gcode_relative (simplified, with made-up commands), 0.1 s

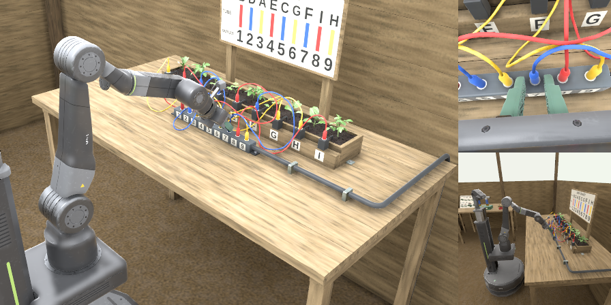R 631 -74 62, 70 1 -72, 1 -100 0, 24. Base. Camera -504 -1163 866, 63 59 -50, 70 -71 4

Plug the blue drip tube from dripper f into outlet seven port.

G91 G1 X-10.5 Y-0.4 Z11.5
